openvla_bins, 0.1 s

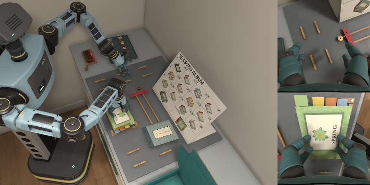R -114 102 1264, -4 61 79, -90 32 -29, 64, tips 19 -40 131, 19 41 131, -19 41 131, -19 -40 131. L -66 -147 1402, 54 50 68, 5 79 -61, 109, tips 19 62 131, 19 -63 131, -19 -62 131, -19 62 131. Base. Camera 1132, 4 -61 -79

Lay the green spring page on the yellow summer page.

128 128 128 128 128 128 113 128 128 128 128 128 128 128 128 128 128 128 128 128 128 128 128 128 128 249 128 128 128 128 128 128 128 128 128 128 128 128 128 128 128
